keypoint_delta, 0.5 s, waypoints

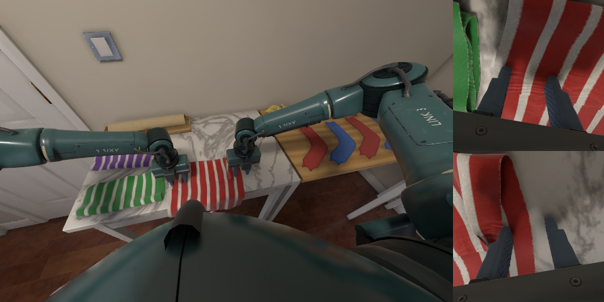R 57 497 327, 0 100 -1, 98 0 20, 37. L -179 498 289, 1 100 1, 98 -2 20, 40. Base. Head -11 49. Camera 1353, 0 75 66, 100 0 0

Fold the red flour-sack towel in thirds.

R513500503501501501501501501 L499502500505499500497500499 B500500500
